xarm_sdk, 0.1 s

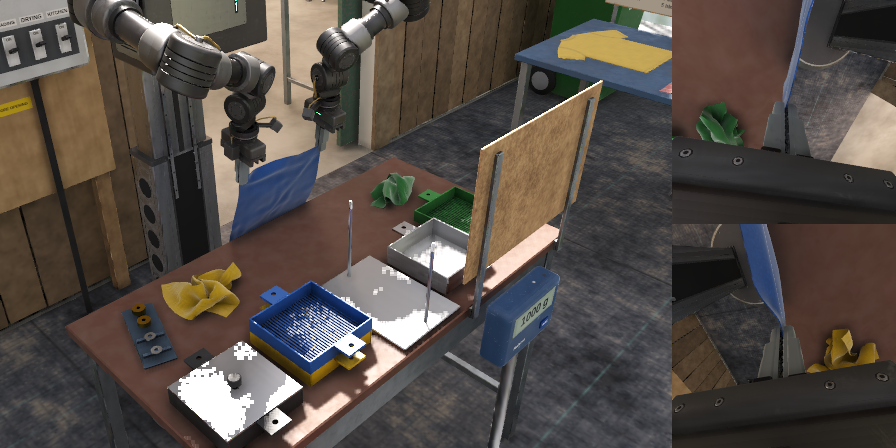R 319 -86 199, -16 0 -99, 99 0 -16, 2. L 320 182 192, -16 0 -99, -99 0 16, 2. Base. Camera 1512 -998 1049, -58 60 -55, 72 70 1
right.set_servo_cartesian([318.6, -86.4, 198.6, -170.7, 0.0, 89.9])
right.set_gripper_position(15)
left.set_servo_cartesian([319.7, 181.8, 191.7, 171.0, -0.1, -90.2])
left.set_gripper_position(14)
base.move(0.0, 0.0, 0.0)

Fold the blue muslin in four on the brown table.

right.set_servo_cartesian([337.1, -86.4, 185.8, -173.2, 0.0, 89.9])
right.set_gripper_position(0)
left.set_servo_cartesian([338.6, 181.9, 179.6, 173.5, -0.1, -90.2])
left.set_gripper_position(2)
